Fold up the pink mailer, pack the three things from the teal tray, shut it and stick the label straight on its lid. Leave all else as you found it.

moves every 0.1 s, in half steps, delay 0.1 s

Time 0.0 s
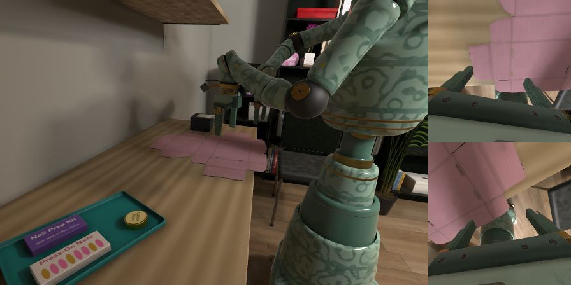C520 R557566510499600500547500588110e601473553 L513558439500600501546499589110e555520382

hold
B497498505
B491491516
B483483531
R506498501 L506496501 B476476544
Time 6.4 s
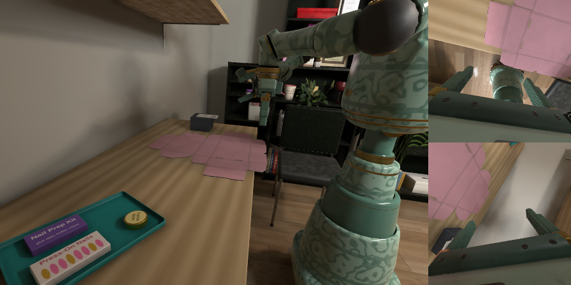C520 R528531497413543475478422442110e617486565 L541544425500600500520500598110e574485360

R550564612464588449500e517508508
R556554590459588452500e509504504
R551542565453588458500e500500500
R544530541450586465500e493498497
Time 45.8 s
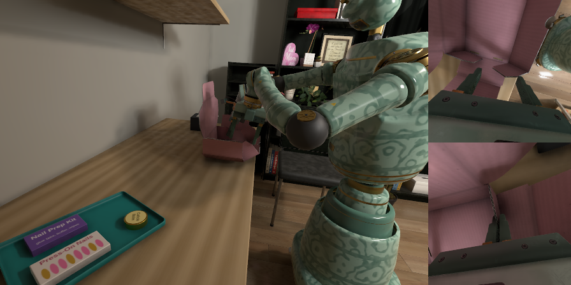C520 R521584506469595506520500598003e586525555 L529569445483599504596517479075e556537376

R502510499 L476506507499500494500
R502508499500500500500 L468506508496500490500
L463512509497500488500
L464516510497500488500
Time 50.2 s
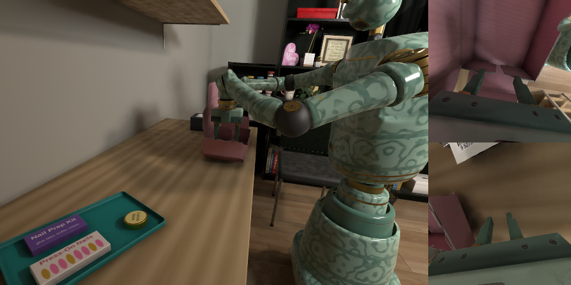C520 R534580544485595473517529594030e611524579 L516573449504600500598496479062e552535390

R479502409500502500500
R479494412
R487486440
R491484463491498501500
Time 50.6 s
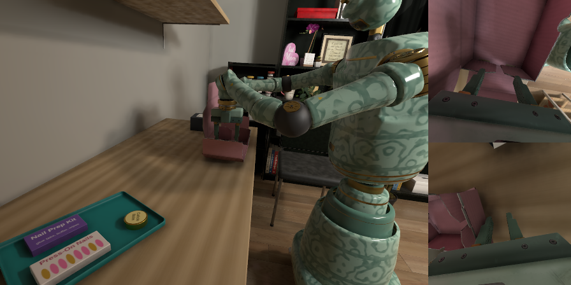C520 R530580529485595474518529594030e605525575 L516573449504600500598496479062e552535390

R494486471485498502512
R493488474482498504500 L508526498499500503500
R495490473482498504515 L507528496500500507491
R493490466483500503500 L507530496502500511500e517536490
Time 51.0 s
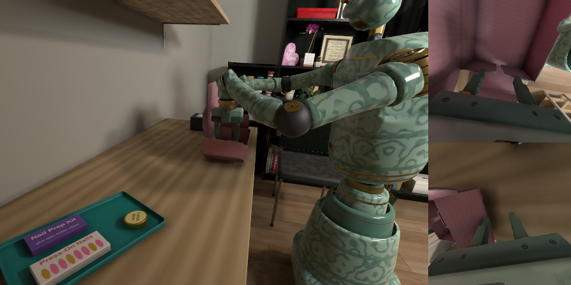C520 R529576523483591463516539590054e604525573 L516573449503600500598497479062e552535390

R491490459488498503500 L505530497503500512483
R487488449494498501500e479498485 L501528497500500512500
R487490440497500499486e470494478 L499524498500500507500
R488500427 L498524497500500504496
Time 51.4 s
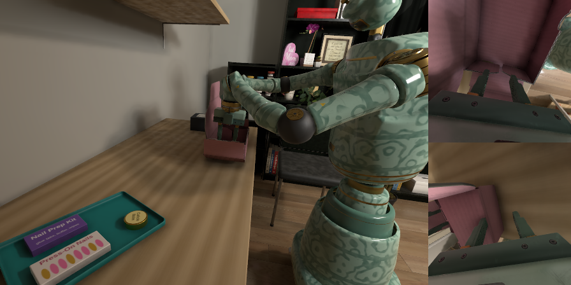C520 R527573513482588456515546587056e601527572 L515574449495600502598505479045e554539388

R490510422503500501500
R490522442521502508500 L497524502499500503500
R489526479545506517500
R487528498556510522500
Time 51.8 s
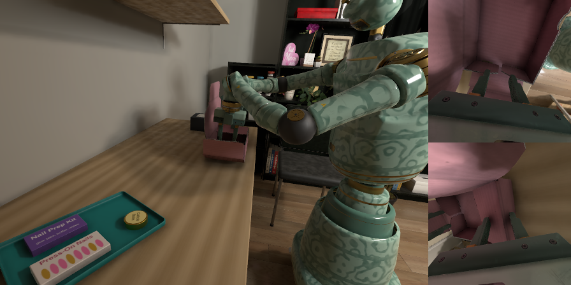C520 R525575500477592467514537592042e594526565 L515574449495600502598506479041e555539388

R482534504555512525500
R479532508547514527500
R483526510538512531477
R488522519523508530500
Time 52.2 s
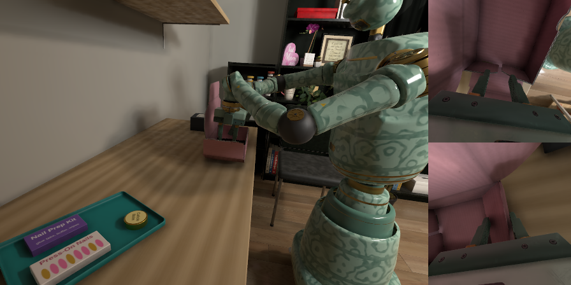C520 R522580501458590504520505598043e587524558 L516574449495600502597505478041e554539388

R495520526510504524479
R500528523
R501536525503500501500
R499540522
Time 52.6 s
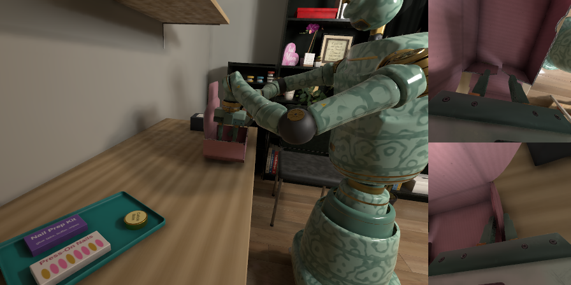C520 R522583503444582511521501598018e589528558 L515574449495600502598506479041e554539389

R499530517
R498522515
R499518514503502498493
hold
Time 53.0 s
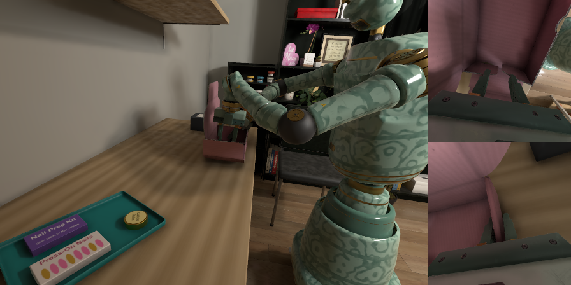C520 R522586504444582511521501598017e590530559 L515574449495600502598506479041e554539389

hold
R498516515
R498516515503502498496
hold
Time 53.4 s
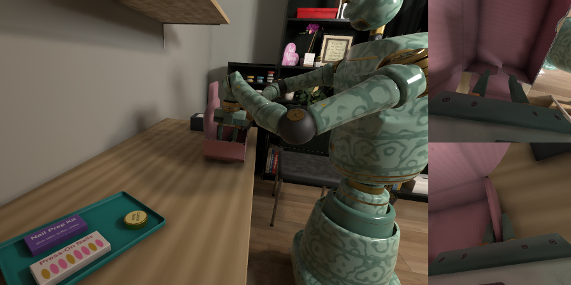C520 R522586504444582511521501598010e590530559 L515574449495600502598506479041e554539389

R498518515
R498520515
R498524515502502499497
R498526515
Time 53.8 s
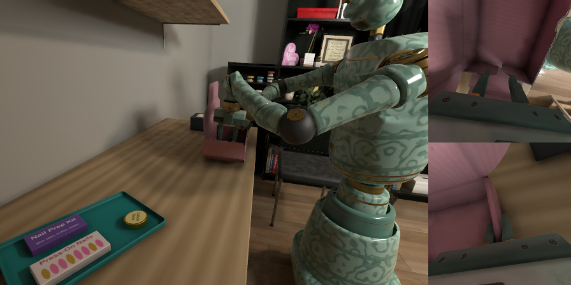C520 R522586504445583511521501598009e590530558 L515574449495600502598506479041e554539389

R498528515502502499504
R498530515
R498532515
R497530514
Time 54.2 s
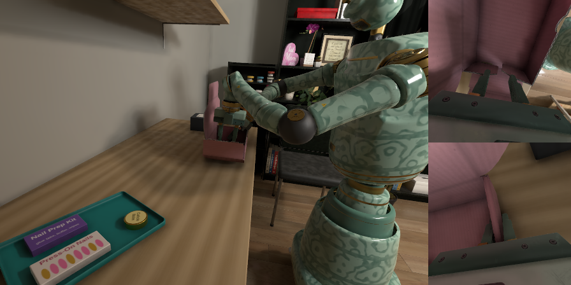C520 R522587504446583511521501598014e590530558 L515574449495600502598506479041e554539389

hold
hold
hold
hold
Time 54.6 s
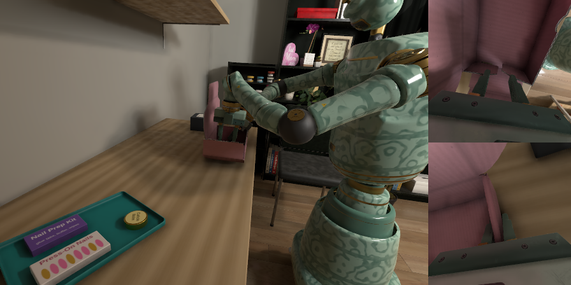C520 R522587504447584511522500598014e590530558 L515574449495600502598506479041e554539389

R494528513
R494530513
hold
R494532513
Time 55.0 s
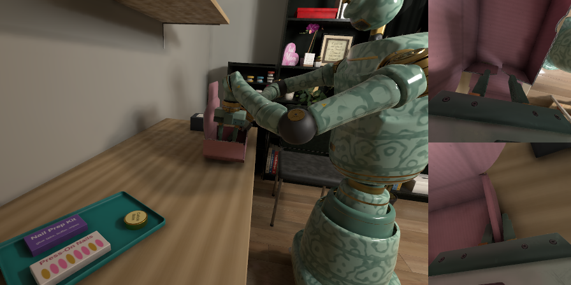C520 R522587504447584511522500598014e590530558 L515574449494600502598506479041e554539389

hold
R494534513
hold
hold
R494524506
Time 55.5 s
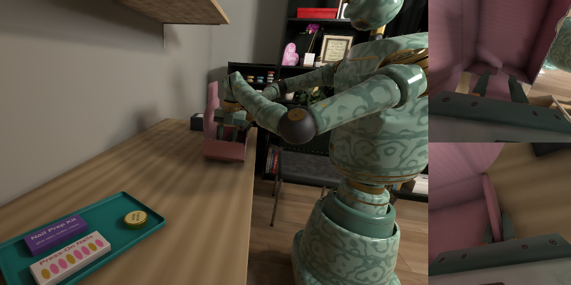C520 R522588504447584511522501598014e590530558 L516574449494600502598506479041e555539389

R494514501
R493506500
R493502500
hold
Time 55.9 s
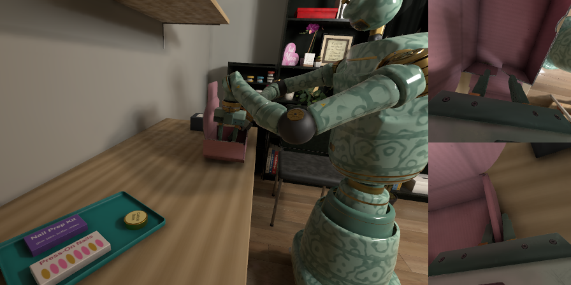C520 R522587504447584511521501598013e590530558 L515574449495600502597506478041e554539388

R496508500502500503487
R497508502
hold
hold
hold
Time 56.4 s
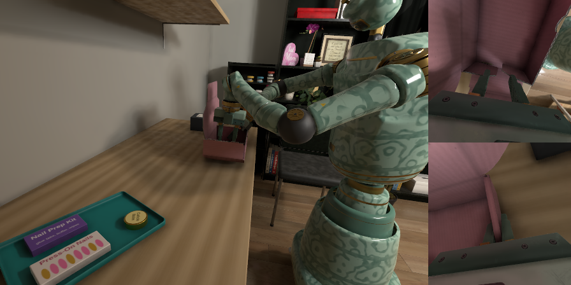C520 R522586504446583511520500598009e590530558 L515574449495600502597506478041e554539388

R496510500
R496512500
R496516500
R496518500
R496522500
R497526502
R497530502
R497534502
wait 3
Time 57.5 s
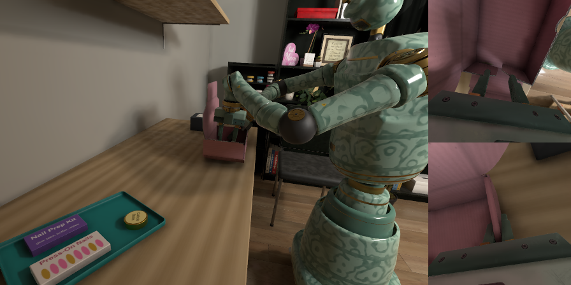C520 R522586504445583511520500598009e590530558 L516574449494600502597506479041e555539389

R496536500501504502508
hold
R497538502
R497538502504502502508
R496538500
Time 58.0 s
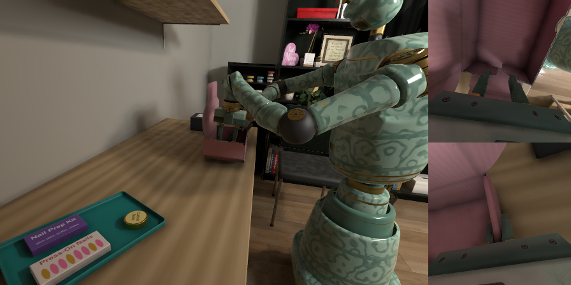C520 R522587504446583511521501598010e590531558 L516574449494600502597506478041e554539389

R496540500
R494540501
R494542501
R494542501503502505500
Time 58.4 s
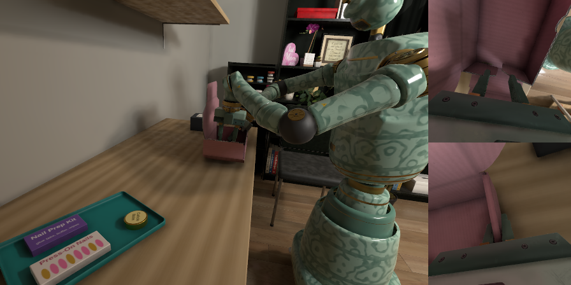C520 R522588504447584511521501598010e590531558 L516574449494600502597506478041e555539389

hold
hold
R494536501 L497526499499500498500
R494532501 L497526499499500494500
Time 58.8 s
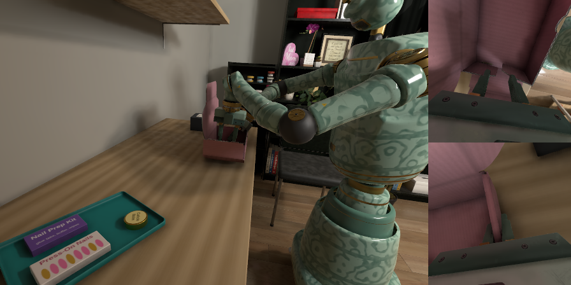C520 R522588504447584510520501598010e590531558 L516574449494600502597506479041e555539389

R494526501e501508494 L496526498498498492500
R494522501 L496526498498498492500
R494516501
R494510501504502507510 L496526498
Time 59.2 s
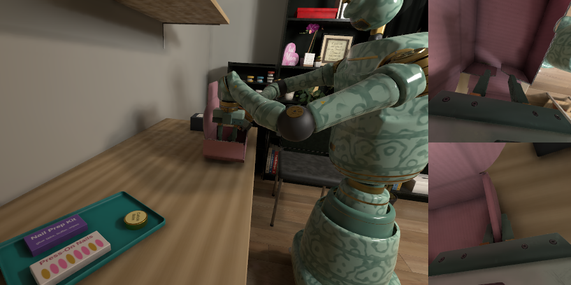C520 R522588504447584510521501598010e590530558 L516574449500600501598501479040e554538390

R494506501504502507504
R494502501503502505500
R495504503 L498526497498500497500
R495504503 L498526497499500494500
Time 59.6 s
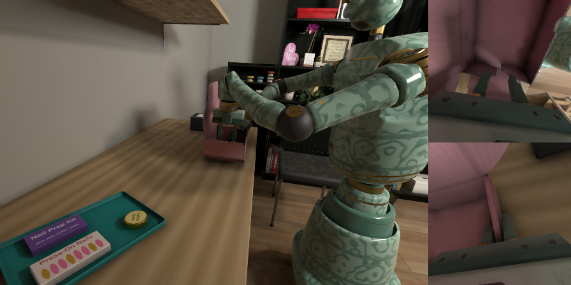C520 R522586504446584511521501598014e590530558 L516574449500600501598500479039e554538390

L500526496498500492500
L501526497498498492500
hold
L500526496498500497500
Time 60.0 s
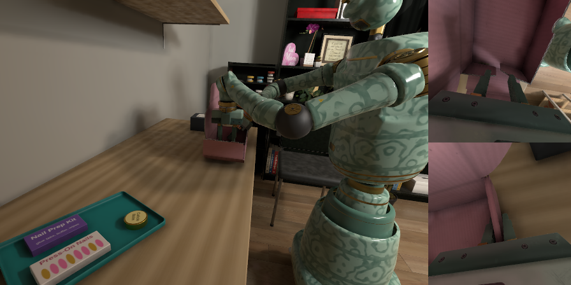C520 R522586504445583512521500598014e590530558 L516574449505600500598496479038e553536391

hold
hold
hold
L498524497499500498507
L498522497
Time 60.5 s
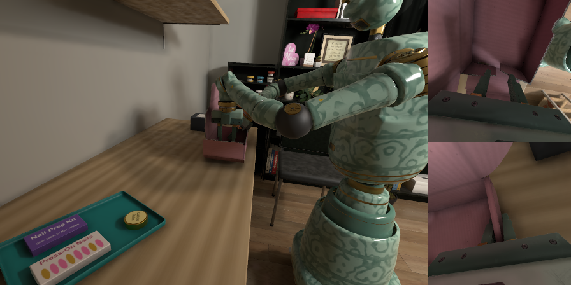C520 R522586504445583512521500598014e590530558 L516574449505600500598495479038e553536391

L500522496
hold
L498522497
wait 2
R497508502500500500496
hold
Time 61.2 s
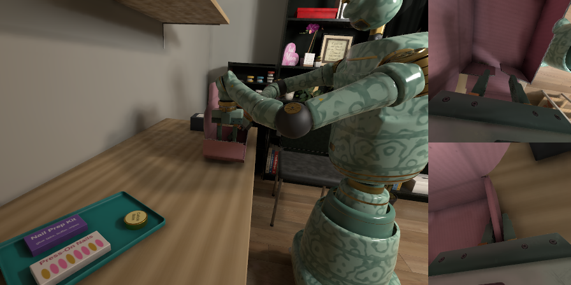C520 R522586504445583512521500598014e590530558 L516574449505600500598495479042e553536391

R497510502502502499497
R497512502
R497516499
R498520501
R498524501
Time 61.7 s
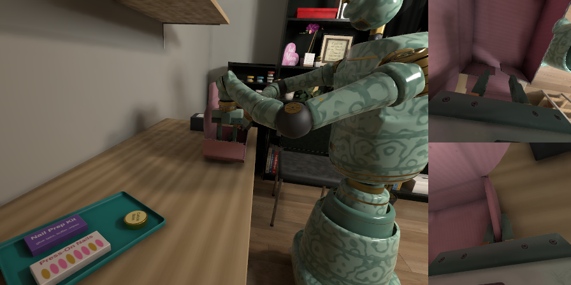C520 R522586504445583512521500598009e590530558 L516574449505600500598495479042e553536391

R498528501
R498532501
R497534502
R497536502
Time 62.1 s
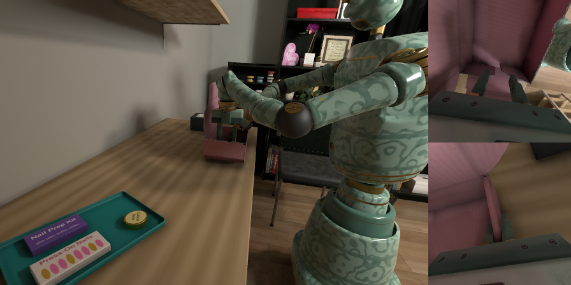C520 R522587504446583512521500598010e590530558 L516574449505600500598495479042e553536391

R497538502501500502500
hold
hold
hold
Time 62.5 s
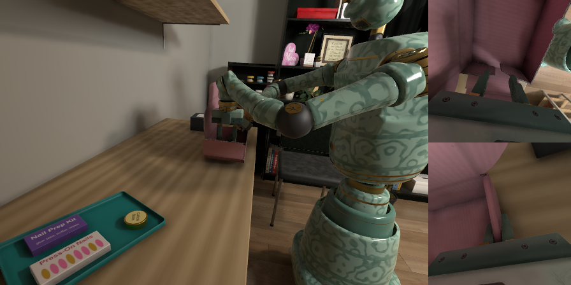C520 R522587504446584511521500598010e590530557 L516574449505600500598495479042e553536391

hold
R496530500502502503495
R496526500 L498514497
R496524500 L497474495
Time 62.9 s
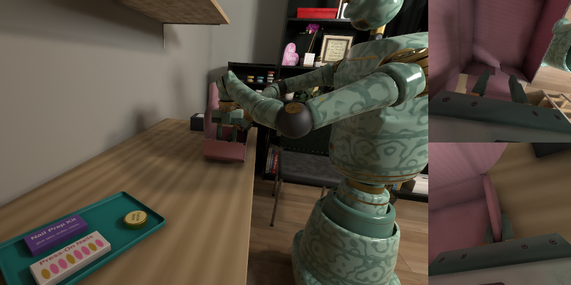C520 R522587504447584511521500598010e590530557 L516574449505600500598495479042e553536391

L496430493499498498488
L492422484503480498500
L490446469506458494500
L485468457507448493500
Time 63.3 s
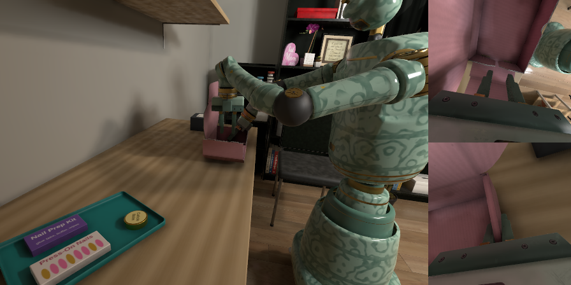C520 R522587504447584512521500598009e590530557 L516561446506600501599494490030e550527388

L483476454507444493500e505486450
L484480451509440492500
L482482452509442492500
L485486453507442493500
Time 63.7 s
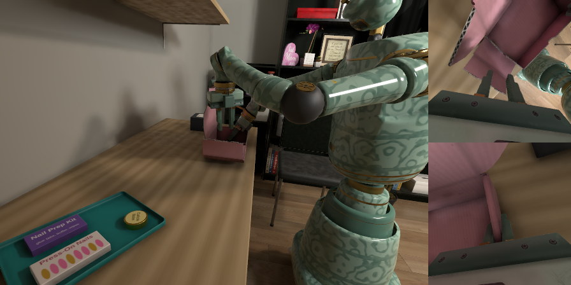C520 R522587504447584512521500598009e590530558 L513555436509599512594488532030e550522376

L484490451507442493500
L484496447507442493500
L484502444507442493500
L486510443509444495500e529510447
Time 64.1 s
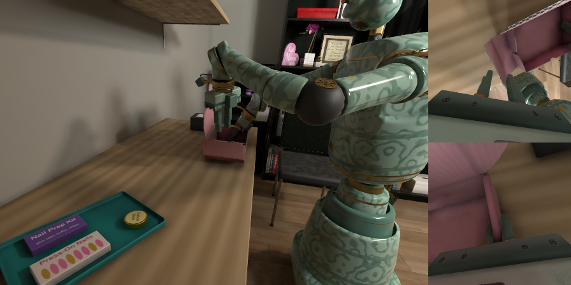C520 R522587504447584512521500598009e590530558 L510553425506598521570481569030e554520364

L487516445509444495500e532514450
L487524449509442492500
L488534458507446493500
L491558466504464495500
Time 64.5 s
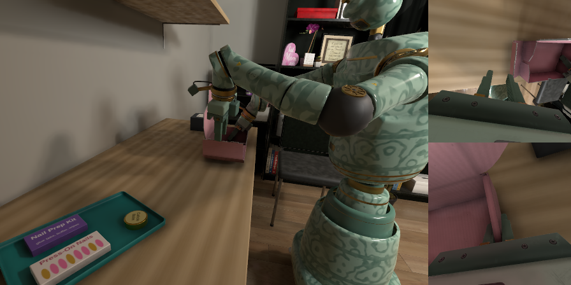C520 R522587504447584512521500598009e590530558 L507556413500596529533472590030e561522353

L492582472502484499500
L495590484
L497582495
L498558501
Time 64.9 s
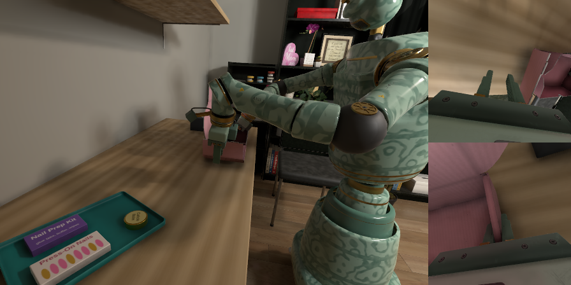C520 R522587504447584512521500598009e590530558 L506573408497595531521471593030e566528349

L498532501
L498516501
hold
L497504499
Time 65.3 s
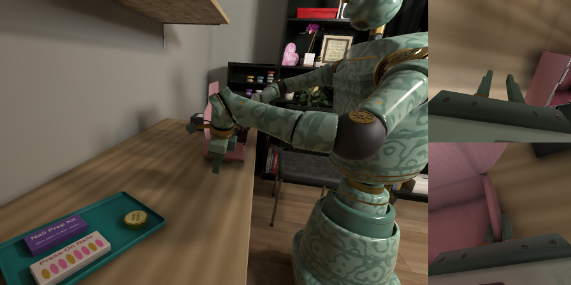C520 R522587504447584512521500598009e590530558 L506580408497595531522471593030e567532350

hold
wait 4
L496502500
hold
hold
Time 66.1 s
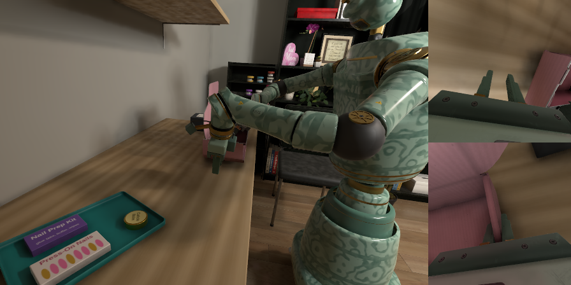C520 R522587504447584512521500598009e590530558 L506580408497595530522471593030e567532350

hold
L509506549
L518506594
L516498591
L511488559502500499500
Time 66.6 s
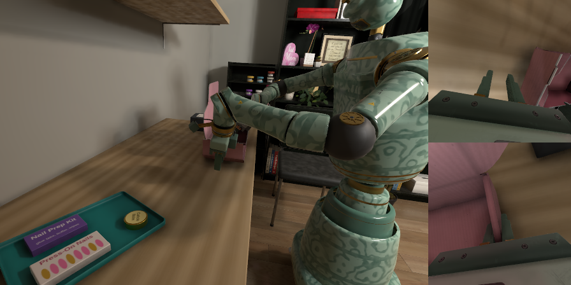C520 R522587504447584512521500598009e590530558 L508580419497595530522471593030e564534355

L507486538508500498500
L503486528516502495512
L501490525518502496500
L502492527518502496519
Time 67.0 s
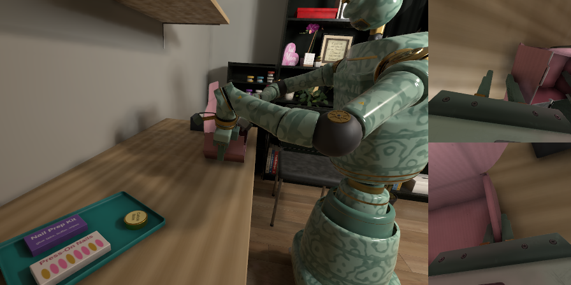C520 R522587504447584512521500598009e590530557 L510577428499593535522466591037e562534358

L505492535517502497500
L507492542514500496500
L510492550508500498500
L512494561502502499486
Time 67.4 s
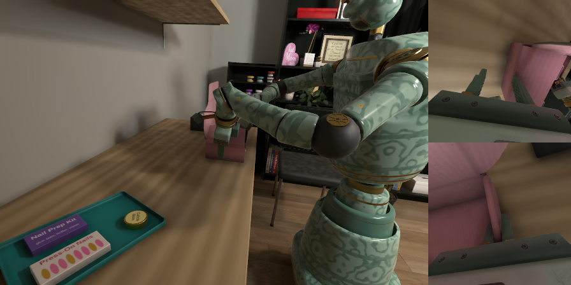C520 R522587504447584512521500598009e590530558 L512574435501588547521454586056e562536359

L516500572500502500500e485514544
L521508576498500504500
L515522559484498517500
L499526524466494533500
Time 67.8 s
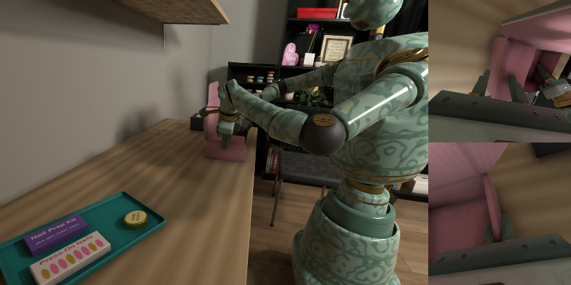C520 R522587504447584511521500598009e590530558 L516573449501588547522454586042e559538368

R497524502500502504500 L488528507460490541500
L483532506461488543500
L482532504471488544500
L482526502482490544478
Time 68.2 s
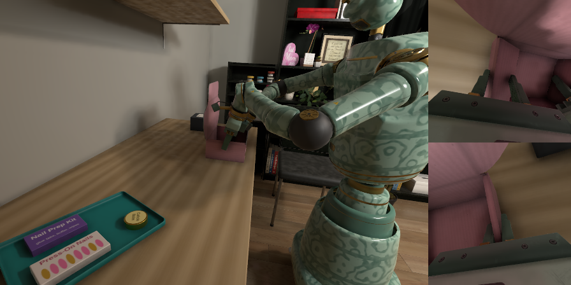C520 R522587504447584512521500598009e590530558 L514578453472594520524487596042e556537375

L485522491493494535500
L493522488503500524490
L493532485
L495538484501500502495
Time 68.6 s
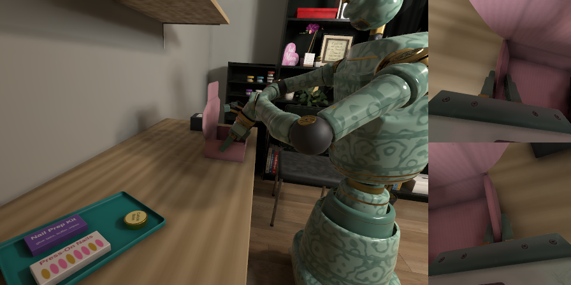C520 R522587504447584512522500598009e590530557 L511581451446583511520500598020e559541374

L494534487
L494528490
hold
R496524500 L494516490
